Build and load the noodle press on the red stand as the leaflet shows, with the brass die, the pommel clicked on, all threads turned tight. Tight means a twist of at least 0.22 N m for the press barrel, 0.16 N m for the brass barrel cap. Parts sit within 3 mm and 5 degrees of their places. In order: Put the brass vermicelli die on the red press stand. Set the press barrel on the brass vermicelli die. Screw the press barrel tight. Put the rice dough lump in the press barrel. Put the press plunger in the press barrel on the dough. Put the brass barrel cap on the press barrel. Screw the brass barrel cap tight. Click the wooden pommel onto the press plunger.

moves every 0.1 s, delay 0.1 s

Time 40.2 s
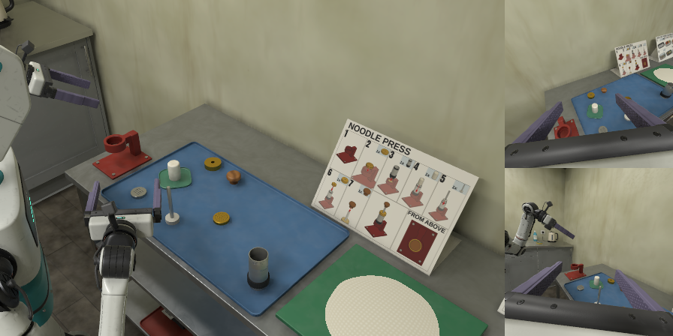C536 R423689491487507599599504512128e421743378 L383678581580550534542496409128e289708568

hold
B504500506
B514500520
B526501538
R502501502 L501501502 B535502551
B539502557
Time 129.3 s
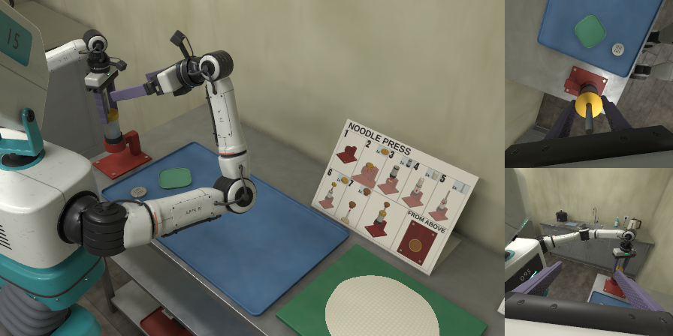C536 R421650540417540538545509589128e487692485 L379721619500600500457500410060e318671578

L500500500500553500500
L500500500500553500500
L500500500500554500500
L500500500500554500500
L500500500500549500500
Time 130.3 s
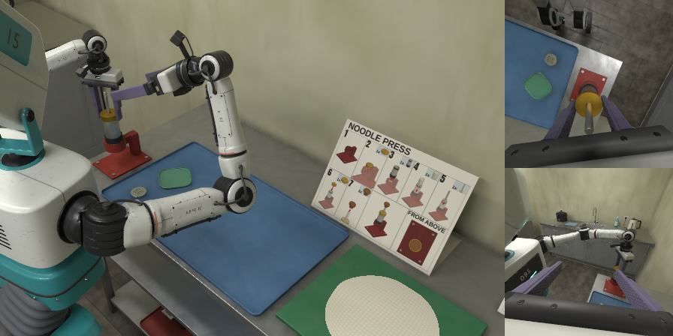C536 R421650540417540538545509589128e487692485 L379721619500600500403500526060e317670578

L500500500500514500500
L500500500500516500500
L500500500500516500500
L500500500500516500500
L500500500500516501500
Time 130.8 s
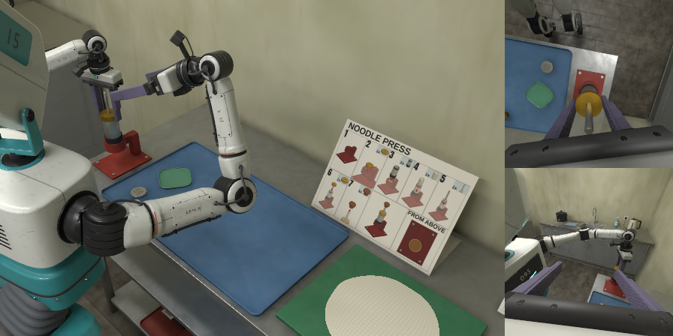C536 R421650540417540538545509589128e487692485 L379721619500600500412500548059e317671578

L500500500500510500500
L500500500500505500500
L500500500500499500500
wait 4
L500500500500499500519
hold
hold
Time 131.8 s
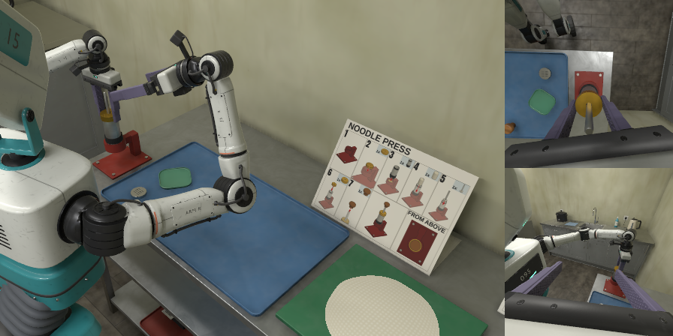C536 R421650540417540538545509589128e487692485 L379721619500600500417500556059e318671578

hold
hold
hold
L500500500500489500500
L500500500500468500500
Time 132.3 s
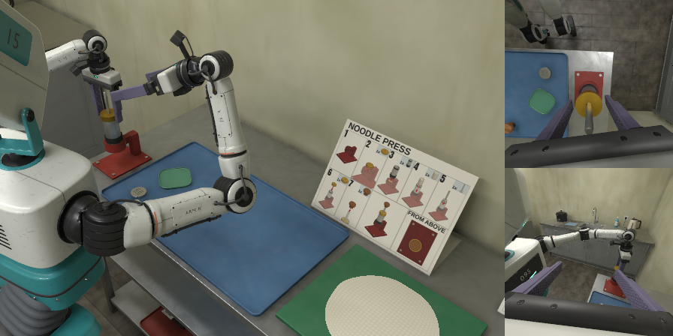C536 R421650540417540538545509589128e487692485 L379721619500600500413500549078e318671578

L500500500500452500500
L500500500500446500500
L500500500500445500500
L500500500500445500500
L500500500500445500500
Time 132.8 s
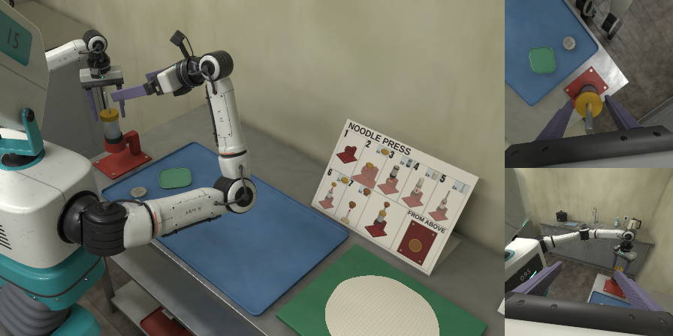C536 R421650540417540538545509589128e487692485 L379721619500600500411500455078e318671578

L500500500500445499500
L500500500500445499500
L500500500500445500500
L500500500500445500500
L500500500500446500500
